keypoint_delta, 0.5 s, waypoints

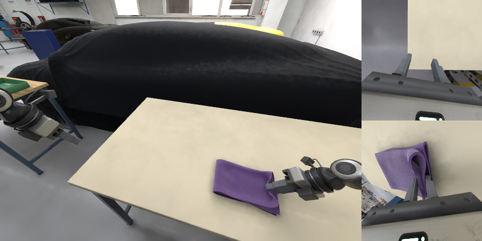R 340 497 198, -55 82 15, 79 57 -22, 20. L -390 335 304, 15 94 31, 90 0 -43, 50. Base. Head -3 40. Camera 720, 0 64 77, 100 0 0

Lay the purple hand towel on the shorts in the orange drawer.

R531441482541530499548516497 L500500500 B500500500
